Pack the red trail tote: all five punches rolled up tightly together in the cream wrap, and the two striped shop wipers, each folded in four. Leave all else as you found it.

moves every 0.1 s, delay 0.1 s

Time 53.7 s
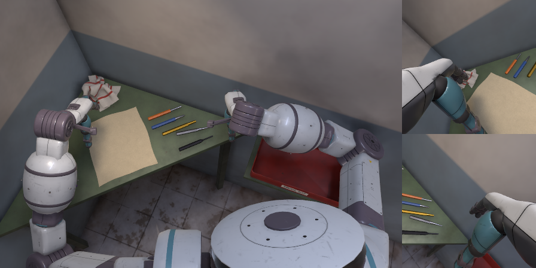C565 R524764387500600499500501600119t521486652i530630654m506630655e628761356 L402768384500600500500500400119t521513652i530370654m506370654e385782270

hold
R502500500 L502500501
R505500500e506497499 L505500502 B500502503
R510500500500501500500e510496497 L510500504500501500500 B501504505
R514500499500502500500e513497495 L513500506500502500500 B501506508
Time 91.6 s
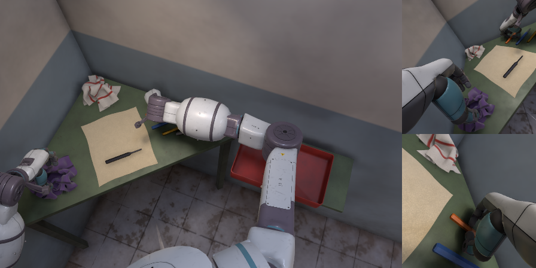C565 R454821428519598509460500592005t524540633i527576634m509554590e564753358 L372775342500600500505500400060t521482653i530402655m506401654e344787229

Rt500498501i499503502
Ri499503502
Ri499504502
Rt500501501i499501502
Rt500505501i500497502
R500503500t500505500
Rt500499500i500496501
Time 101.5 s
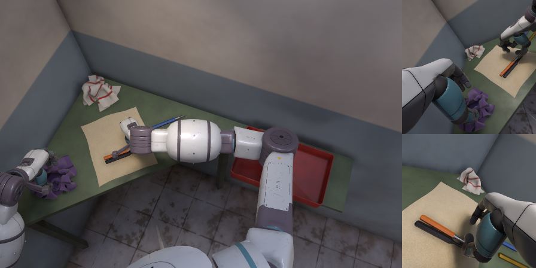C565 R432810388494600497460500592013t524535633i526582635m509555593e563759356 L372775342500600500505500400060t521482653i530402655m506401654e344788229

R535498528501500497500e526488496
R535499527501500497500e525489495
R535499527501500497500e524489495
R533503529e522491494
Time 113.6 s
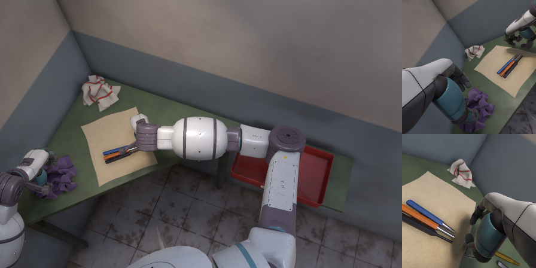C565 R443811393502600501463500593013t524535633i526582635m509554593e566756356 L372775342500600500505500400060t521482653i530402655m506401654e344787229

R539501515500497501500e540489488
R538504515500498501500
R536510513499499501500
R528511512
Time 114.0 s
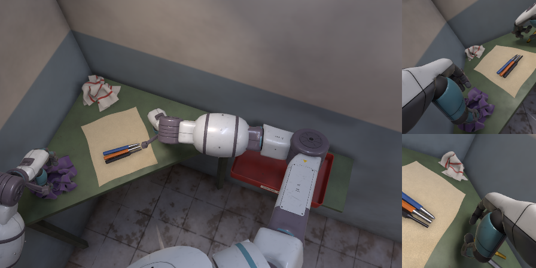C565 R459812399500600500460500592013t524535633i526582635m509554593e582752352 L372775342500600500505500400060t521482653i530402655m506401654e344787229

R520510509
R510505505
hold
R500500500
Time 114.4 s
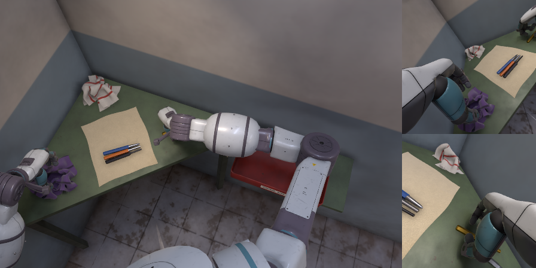C565 R466815402500600500460500592013t524535633i526582635m509554593e590751348 L372775342500600500505500400060t521482653i530402655m506401654e344787229

hold
hold
R500503500
R500506501
R500510501
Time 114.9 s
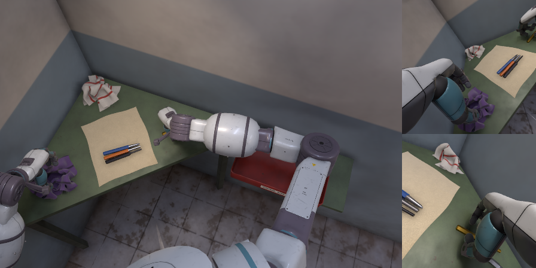C565 R466816402500600500460500592013t524535633i526582635m509554593e590752348 L372775342500600500505500400060t521482653i530402655m506401654e344787229

R500511501
R499511500e499501500
R499508501
R502504502
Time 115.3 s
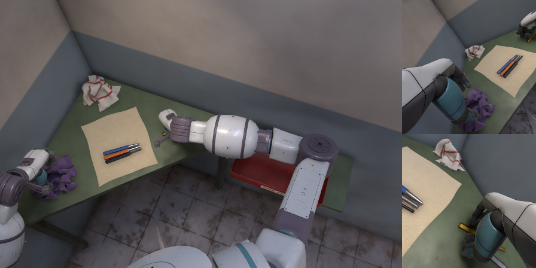C565 R466820402500600500460500592013t524535633i526582635m509554593e589753348 L372775342500600500505500400060t521482653i530402655m506401654e344787229

R505501502
R508499503
R510500504
R511501505
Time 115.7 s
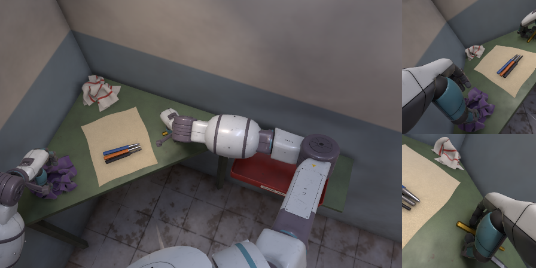C565 R468821403500600500460500592013t524535633i526582635m509554593e590752347 L372775342500600500505500400060t521482653i530402655m506401654e344787229

R512500505
R512500504
R511500504
R509500504
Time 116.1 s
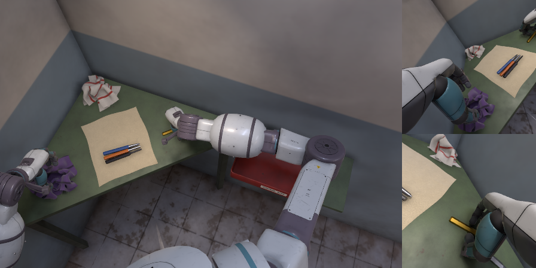C565 R473821405500600500460500592013t524535633i526582635m509554593e594751346 L372775342500600500505500400060t521482653i530402655m506401654e344787229

R506500503
R503502501
R501503500
R500503500
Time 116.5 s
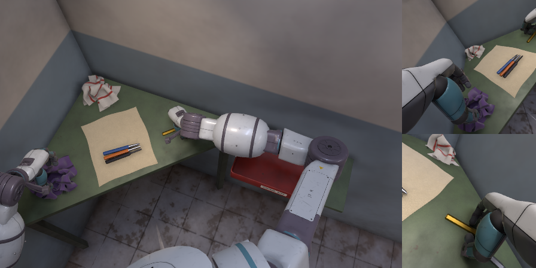C565 R475821406500600500460500592013t524535633i526582635m509554593e596751345 L372775342500600500505500400060t521482653i530402655m506401654e344787229

R500503500
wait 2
Rt500502500i500499501
Rt500505500i500496501
hold
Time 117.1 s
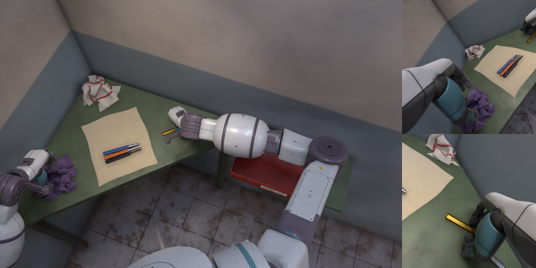C565 R475821406499600500460500592011t524536633i526581635m509554593e596751345 L372775342500600500505500400060t521482653i530402655m506401654e344787229

Ri501496501
Ri501496501
Rt500501500i501496501
Rt500502500i500496501
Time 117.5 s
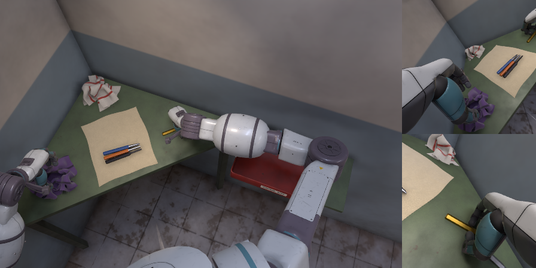C565 R475821406499600500460500592004t524540633i527575635m509554593e596751345 L372775342500600500505500400060t521482653i530402655m506401654e344787229

Rt500504500i500496501
Ri499501500
Rt500500499i500499499
Rt500502498i500497499m500500498
Rm500499496
hold
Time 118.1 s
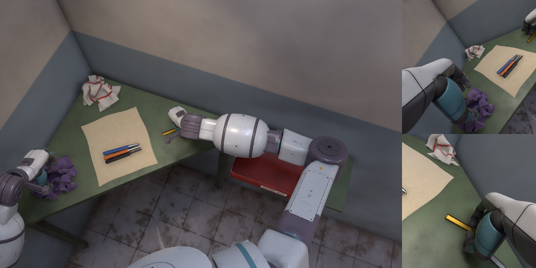C565 R475821406500600500460500592001t524541633i527572635m509554591e596751345 L372775342500600500505500400060t521482653i530402655m506401654e344787229

Rt500503499m500500496
Ri500497499m500500496
Rm500500496
Rm500500497
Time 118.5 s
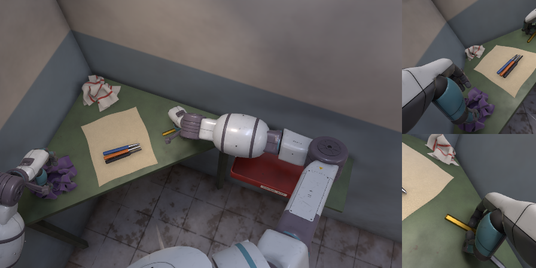C565 R475821406500600500460500592001t524542633i527572635m509554585e595751345 L372775342500600500505500400060t521482653i530402655m506401654e344787229

hold
Rm500501498
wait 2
R500498500
R500494500
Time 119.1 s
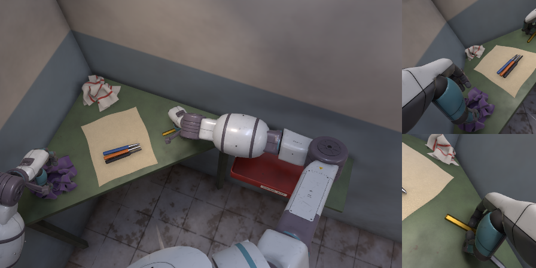C565 R475821406500600500460500592001t524542633i527572635m509555582e595751345 L372775342500600500505500400060t521482653i530402655m506401654e344787229

R500490500
R500490500t500503499i500497499
R500489500m500501499
R500489500t501504499i501496499m500501498e501493502
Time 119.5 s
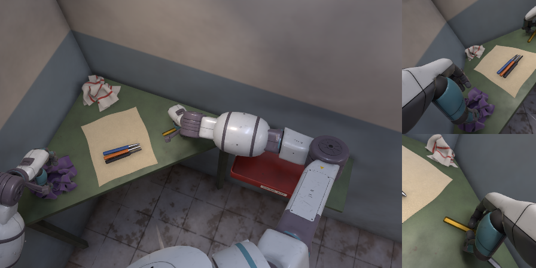C565 R475818406500600500460500592000t524542633i527571635m509555582e596750345 L372775342500600500505500400060t521482653i530402655m506401654e344787229

R500489500m500501497e501491503
R500490500e501494502
R500494500i500495498
Rt500505498m500500499
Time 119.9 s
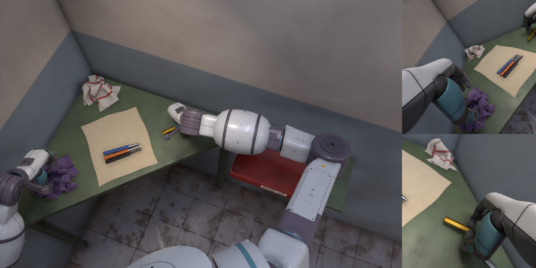C565 R475814406500600500460500592000t525543633i527570636m509556579e596747345 L372775342500600500505500400060t521482653i530402655m506401654e344787229

hold
hold
R495496497
R490493495
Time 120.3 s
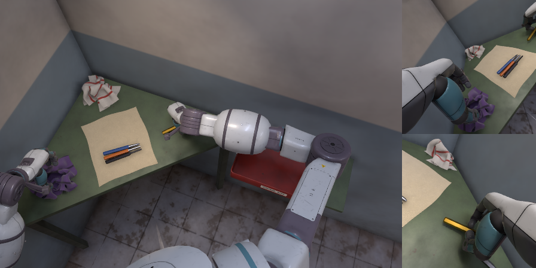C565 R475814406500600500460500592000t524543633i527570636m509556579e596747346 L372775342500600500505500400060t521482653i530402655m506401654e344787229

R483488492500500501500
R478487490
R474490488499501501500
R473495487
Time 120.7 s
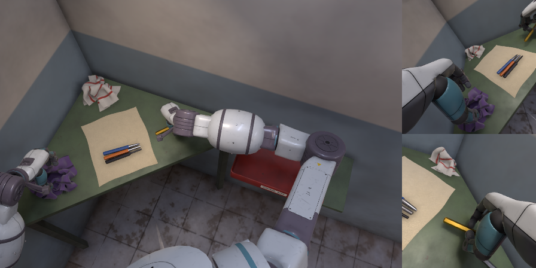C565 R467809403499600500460500592000t524543633i527570636m509556579e593748348 L372775342500600500505500400060t521482653i530402655m506401654e344787229

R472498487500501501500e479507509
R472499488500501501500e478505510
R472499488e477506509
R472499488500501500500e476508508
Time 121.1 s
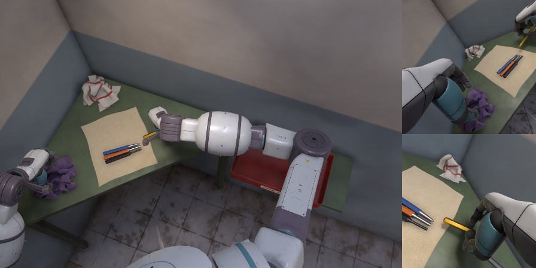C565 R456809397497600499462500592000t524543633i527570636m509556579e584751351 L372775342500600500505500400060t521482653i530402655m506401654e344787229

R472498488500501501500e476507508
R472500487e475507508
R472499488500501501500e475507507
R472498488e474507506
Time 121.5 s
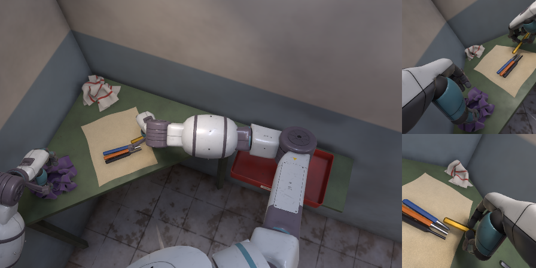C565 R444808392497600498463500593000t524543633i527570636m509556579e574754355 L372775342500600500505500400060t521482653i530402655m506401654e344788229

R472498488500501500500e473507506
R472499487500501500500e473507506
R472499488500501501500e473506505
R472499488e473506504
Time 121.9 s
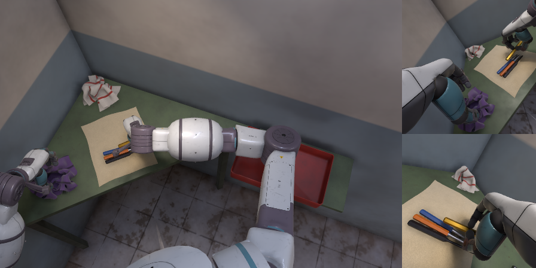C565 R433808387496600499464500593000t524543633i527570636m509556579e563757357 L372775342500600500505500400060t521482653i530402655m506401654e344787229

R472500488500501501500e473506503
R473502488e474506503
R478504490t500504499i501495497
R485504493
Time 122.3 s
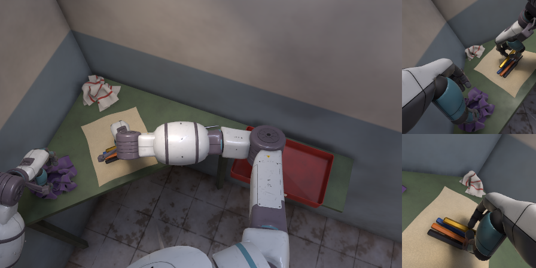C565 R421809382495600498465500594000t524543633i527570636m509556579e552760359 L372775342500600500505500400060t521482653i530402655m506401654e344787229

R493502496
hold
R500499500
hold
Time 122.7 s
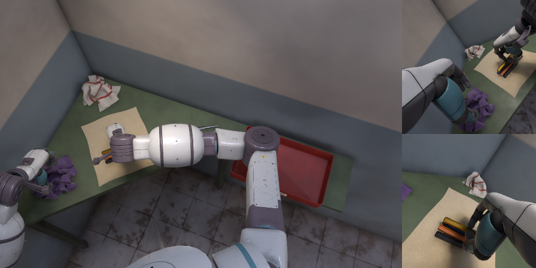C565 R418810381495600499466500594000t525543634i527570636m509556579e548761359 L372775342500600500505500400060t521482653i530402655m506401654e344787229

hold
R500500500500501500500
R500502499500502500500
R500503498500503499500
R501504498500504499500
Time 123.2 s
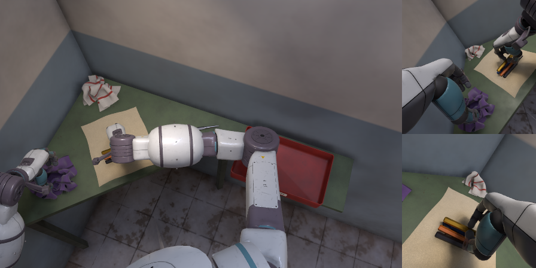C565 R418810381495600499467500594000t525543634i527570636m509556579e547761358 L372775342500600500505500400060t521482653i530402655m506401654e344787229

R501505499500504499500
R500506499500504499500
R500507499
R500508499500502500500
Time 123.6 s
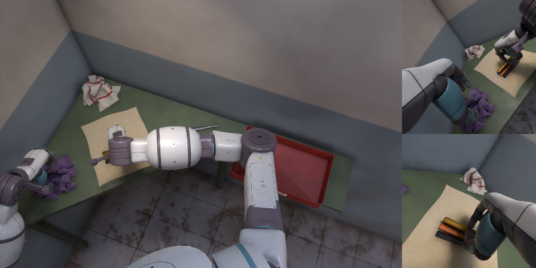C565 R419812380496600499473500596000t525543634i527570636m509556579e545763358 L372775342500600500505500400060t521482653i530402655m506401654e344787229

R500508499500501500500
R500506499
hold
hold
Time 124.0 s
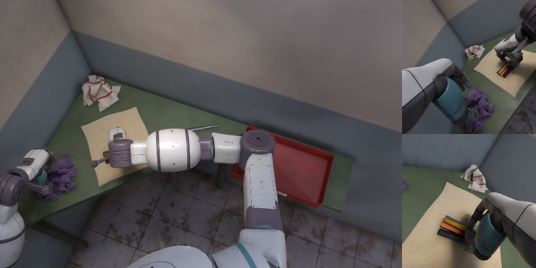C565 R419815380496600499474500596000t525543634i527570636m509556579e545765357 L372775342500600500505500400060t521482653i530402655m506401654e344787229

hold
R500500500t500502499i501497499
Rt501500500i500499500
Rt500499500i500501500
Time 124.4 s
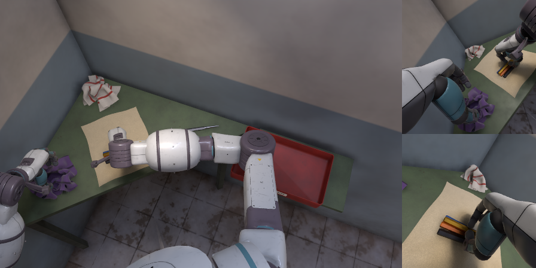C565 R419816380496600499474500596000t525543634i527570636m509556579e545765357 L372775342500600500505500400060t521482653i530402655m506401654e344787229

hold
Rt500499500i500502500
Rt500498500i500502500m500500501
Rt500495500i499507499m500499502
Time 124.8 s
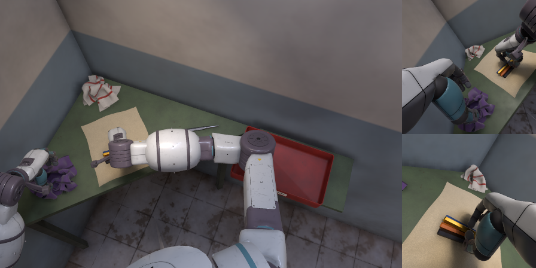C565 R419815380496600499474500596002t525541634i527572636m509556579e545765357 L372775342500600500505500400060t521482653i530402655m506401654e344787229

Rt499492500i498511498m500499507
Rm500498509
Rt500498499i500504500m500499509
Rt500500499i500500501m499500506
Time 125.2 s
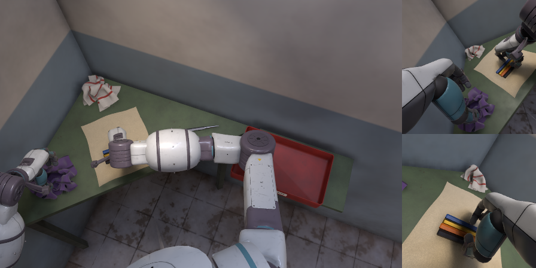C565 R419815380496600499474500596014t524534634i526583635m509554587e545765357 L372775342500600500505500400060t521482653i530402655m506401654e344787229

Rm499501504
Ri500499500
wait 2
R500491501e500492503
R503483501e502489505
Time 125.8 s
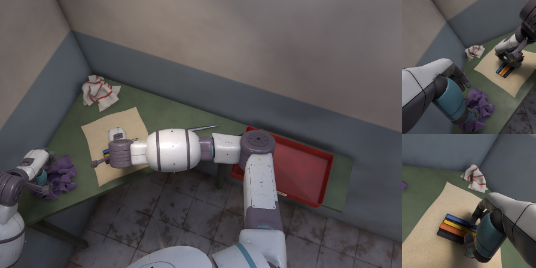C565 R419816380497600499474500596014t524534633i526582635m508555592e545765357 L372775342500600500505500400060t521482653i530402655m506401654e344787229

R516483505m500500501e515489503
R532493508500500499500e530493499
R541495514e539491497
R544498514e542491495
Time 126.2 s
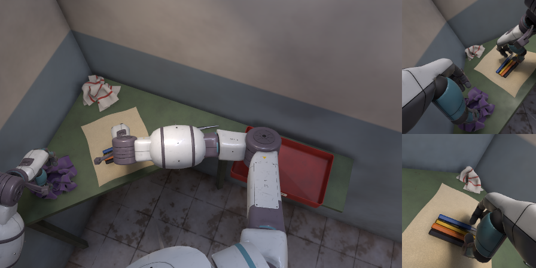C565 R425810382497600499474500596014t524534633i526582635m508554593e551761358 L371775342500600500505500400060t521482653i530402655m506401654e344787229

R544500514500501499500e542491493
R544499513e541490491
R543499513e540489490
R544500513500500499500e540489489
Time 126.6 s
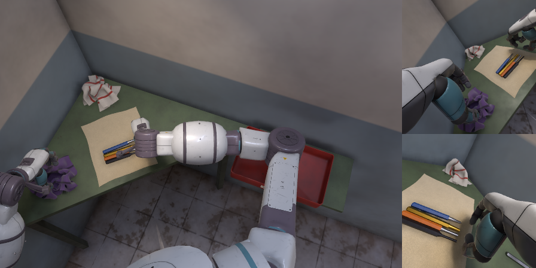C565 R443809388498600500474499597013t524534633i526582635m508554593e568757355 L372775342500600500505500400060t521482653i530402655m506401654e344787229

R544500514e538488488
R544499514500501499500e538487487
R543498513
R544499513
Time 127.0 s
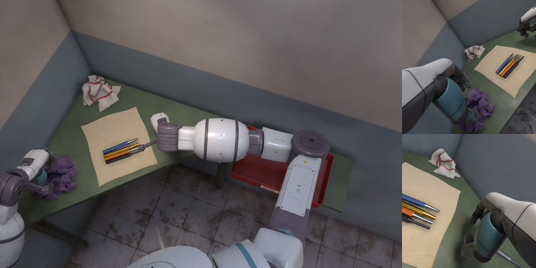C565 R461809394499600500475499597013t524534633i526582635m508554593e585752350 L372775342500600500505500400060t521482653i530402655m506401654e344787229

R544499514500500499500
R543502513e532485484
R541507514e531486483
R539512514e527490483
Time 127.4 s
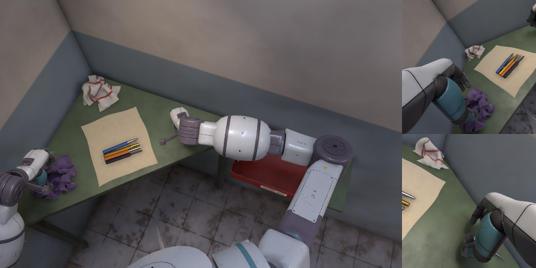C565 R479809399500600500475500597013t524534633i526582635m508554593e599747344 L372775342500600500505500400060t521482653i530402655m506401654e344788229

R532514511e520493486
R524511508
R513505504
R504502501
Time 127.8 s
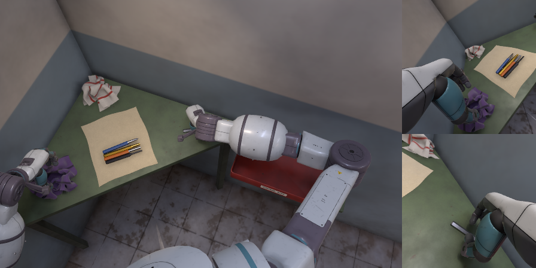C565 R493814404500600500475500597013t524534633i526582635m508554593e609743338 L372775342500600500505500400060t521482653i530402655m506401654e344787229

hold
hold
R500503500500502500500
R501507501500503500500
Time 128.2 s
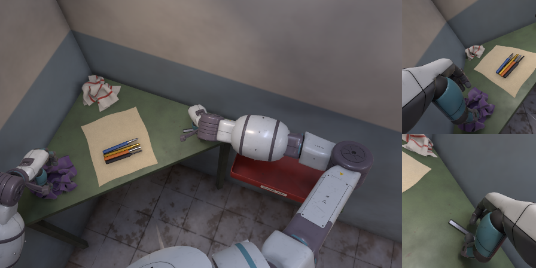C565 R494814404500600500475500597013t524534633i526582635m508554593e609743337 L372775342500600500505500400060t521482653i530402655m506401654e344787229

R501511501500504499500
R500513502500505500500
R500512501500505500500
R500509501500504500500
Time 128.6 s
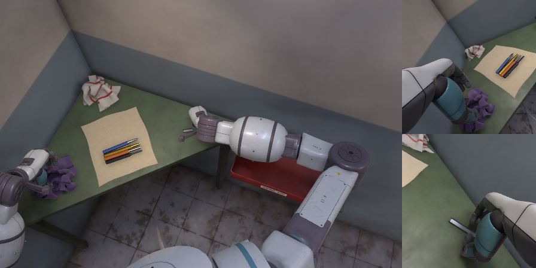C565 R494818405500600500481500598013t524534633i526582635m508554593e608746338 L372775342500600500505500400060t521482653i530402655m506401654e344787229

R500505501
R500504500
R500503500
R500503500
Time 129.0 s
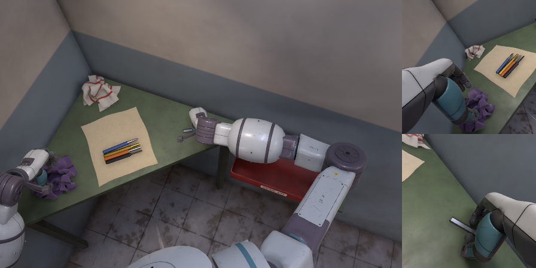C565 R494821405500600500484500599013t524534633i526582635m508554593e607747338 L372775342500600500505500400060t521482653i530402655m506401654e344787229

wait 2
Rt500501500i500499501
Rt500504500i500496501
hold
Rt500504500i500496500
